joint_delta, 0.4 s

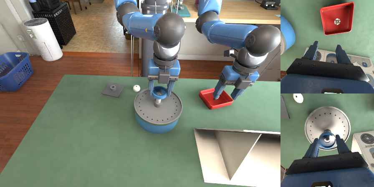R joints -26 30 78 0 -108 26, 553 14 151, 0 0 -100, 0 100 0, 55. L joints 7 17 92 0 -110 -8, 529 273 119, 0 -1 -100, 1 100 -1, 60. Torso joints 764. Base. Camera 915 -42 524, -68 -3 -73, -5 100 1

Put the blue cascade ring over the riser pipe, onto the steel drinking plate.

R498498493500510502490 L500500501500500500500 B500500500
